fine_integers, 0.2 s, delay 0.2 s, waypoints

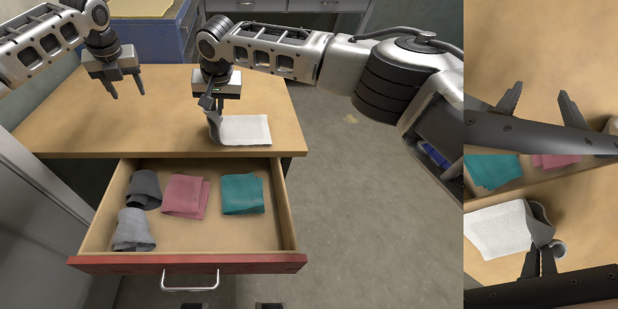R 580 41 885, 28 6 -96, -2 100 6, 5. L 624 286 915, 24 7 -97, 27 -96 0, 61. Base. Head 0 49. Camera 118 1 1228, 66 0 -75, 0 -100 0
58047,4051,88519,-99,28567,895,489,62366,28622,91485,-30547,-4263,-3824,6080,0,0,0,-7,8513

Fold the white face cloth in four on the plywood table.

58140,-485,89258,38,29133,1795,434,62368,28575,91499,-30524,-4459,-3769,6080,-44,-3,-1,-35,8532
